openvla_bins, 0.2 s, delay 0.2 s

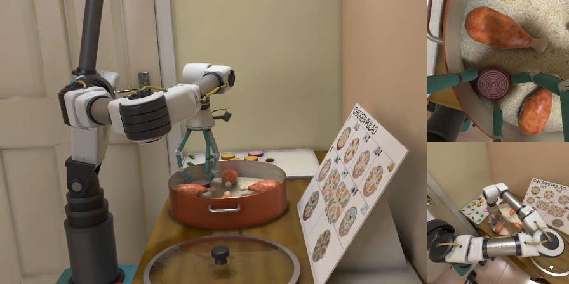R -31 98 1527, 4 96 28, -27 28 -92, 62, tips 0 -40 199, 25 15 200, -37 21 199. Base. Camera 549, -7 -97 -25

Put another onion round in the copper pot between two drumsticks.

140 108 154 128 120 123 99 128 128 128 128 128 128 129 127 128 128 128 128
